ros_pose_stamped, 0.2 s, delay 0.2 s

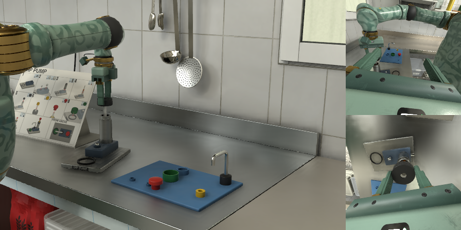R 551 -59 206, 0 0 -100, 94 35 0, 53. L 399 149 351, -5 -100 -7, -99 6 -12, 110. Base. Camera -638 -1153 546, 80 54 -24, 56 -83 1
right_pose: {position: {x: 0.5515, y: -0.0589, z: 0.2056}, orientation: {x: -0.571, y: -0.821, z: 0.000, w: 0.001}}
right_gripper: {position: 0.0526}
left_pose: {position: {x: 0.3990, y: 0.1486, z: 0.3508}, orientation: {x: 0.471, y: -0.559, z: 0.499, w: 0.465}}
left_gripper: {position: 0.1100}
base: {forward: 0.0000, left: 0.0000, turn_left: 0.000}

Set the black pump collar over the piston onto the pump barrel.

right_pose: {position: {x: 0.5523, y: -0.0589, z: 0.1694}, orientation: {x: -0.571, y: -0.821, z: 0.000, w: 0.001}}
right_gripper: {position: 0.0470}
left_pose: {position: {x: 0.3990, y: 0.1483, z: 0.3509}, orientation: {x: 0.471, y: -0.559, z: 0.499, w: 0.465}}
